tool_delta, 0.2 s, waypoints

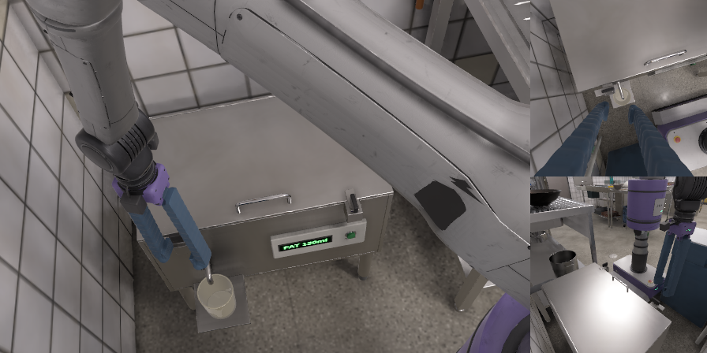R -267 1026 477, 2 100 0, 97 -2 -25, 54. Camera 1665, -8 84 54, 100 9 0

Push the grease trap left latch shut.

R497497500501499500500
